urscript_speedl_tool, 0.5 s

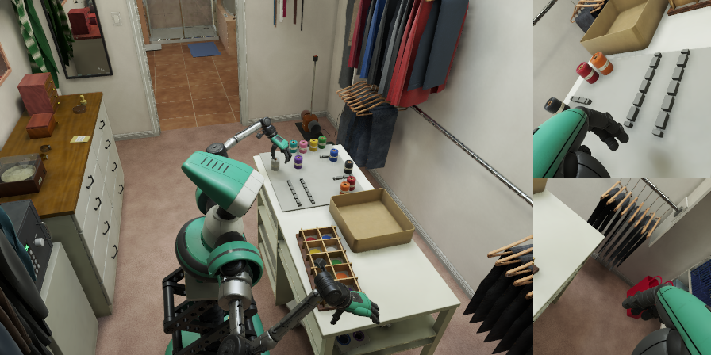R 257 1009 653, 0 100 0, 97 0 24, 96, tips 15 -12 123, 21 106 124, 4 106 125, -13 107 122, -28 104 102. L 76 1170 1729, 0 100 -1, -89 0 45, 60, tips 15 -9 124, 24 -84 126, 6 -84 125, -10 -41 66, -21 -39 60. Base. Camera 1293, 0 60 80, 100 0 0

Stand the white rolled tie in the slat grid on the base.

speedl(in_tool([0.000, 0.000, 0.000, 0.00, 0.00, 0.00]), a=5) # right
rq_move(0) # right
set_thumb([0.000, 0.000, 0.000]) # right
set_index([0.000, 0.000, 0.000]) # right
set_middle([0.000, 0.000, 0.000]) # right
set_ring([0.000, 0.000, 0.000]) # right
set_little([0.000, 0.000, 0.000]) # right
speedl(in_tool([-0.078, 0.087, 0.026, 0.00, -0.01, -0.17]), a=5) # left
rq_move(95) # left
set_thumb([0.000, 0.000, 0.000]) # left
set_index([0.000, 0.000, 0.000]) # left
set_middle([0.000, 0.000, 0.000]) # left
set_ring([0.000, 0.000, 0.000]) # left
set_little([0.000, 0.000, 0.000]) # left
set_base([0.000, 0.000, 0.000])
